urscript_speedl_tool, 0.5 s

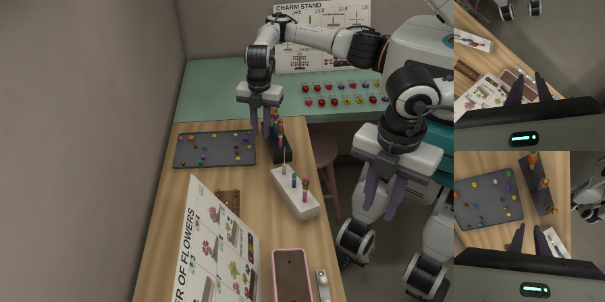R 43 722 904, 0 100 -1, 93 -1 -37, 25. L 241 566 454, 0 100 0, 75 0 -66, 30. Base. Camera 864, -6 66 75, 100 9 0

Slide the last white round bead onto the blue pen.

speedl(in_tool([0.130, -0.164, 0.108, 0.00, 0.00, 0.00]), a=5) # right
rq_move(206) # right
speedl(in_tool([0.000, 0.000, 0.000, 0.00, 0.00, 0.00]), a=5) # left
rq_move(195) # left
set_base([0.000, 0.000, 0.000])
